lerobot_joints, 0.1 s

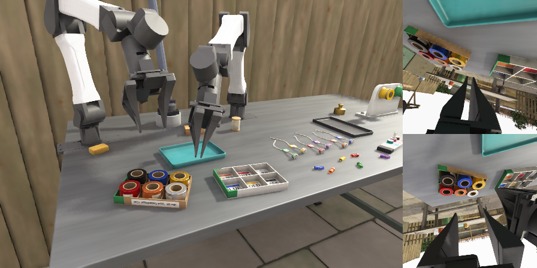R joints 24 -13 118 38 105 22, 373 -194 142, 65 0 -76, 5 100 4, 55. L joints 48 30 87 18 97 21, 426 -100 75, 56 -44 -70, 47 87 -17, 10. Camera 894 -368 335, -80 47 -37, 50 87 2
{"right_j1.pos": 23.5, "right_j2.pos": -13.3, "right_j3.pos": 117.7, "right_j4.pos": 37.6, "right_j5.pos": 104.9, "right_j6.pos": 22.2, "right_grip.pos": 73, "left_j1.pos": 48.1, "left_j2.pos": 29.9, "left_j3.pos": 86.9, "left_j4.pos": 18.0, "left_j5.pos": 97.1, "left_j6.pos": 21.0, "left_grip.pos": 13}

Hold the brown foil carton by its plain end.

{"right_j1.pos": 23.5, "right_j2.pos": -13.3, "right_j3.pos": 117.7, "right_j4.pos": 37.6, "right_j5.pos": 104.9, "right_j6.pos": 22.2, "right_grip.pos": 73, "left_j1.pos": 49.2, "left_j2.pos": 32.2, "left_j3.pos": 85.3, "left_j4.pos": 18.0, "left_j5.pos": 98.7, "left_j6.pos": 24.9, "left_grip.pos": 13}
